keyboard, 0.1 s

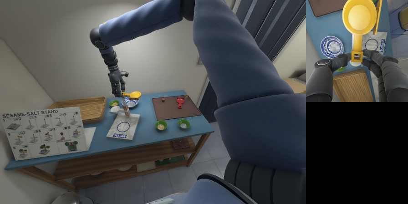R -227 429 608, 8 100 0, -14 1 -99, 26, tips 0 -24 176, 15 24 178, -15 24 177. Base. Head -22 40. Camera 701, 0 64 76, 100 0 0

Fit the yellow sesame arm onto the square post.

> f2 w1 x14
